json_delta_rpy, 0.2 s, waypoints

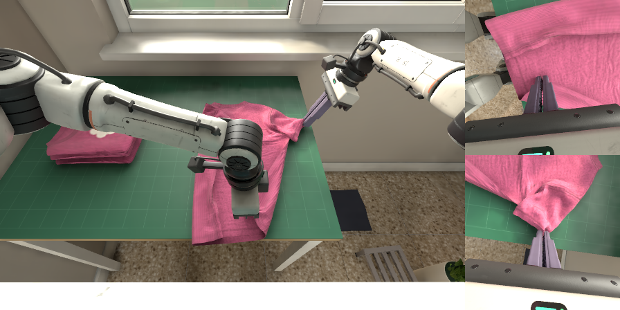R 626 -240 787, -1 34 -94, 100 1 0, 3. L 337 -36 780, 0 -9 -100, 100 1 0, 3. Base. Head 0 55. Camera 142 0 1293, 57 0 -82, 0 -100 0

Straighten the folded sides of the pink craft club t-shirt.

{"right": {"position": {"x": 0.0, "y": -0.1, "z": 0.0}, "grip": 0.04}, "left": {"position": {"x": -2.7, "y": -2.8, "z": 6.9}, "rotation": {"roll": 0.5, "pitch": 0.0, "yaw": 1.2}, "grip": 0.00}, "base": {"forward": 0.1, "left": 0.0, "turn_left": 0.0}}
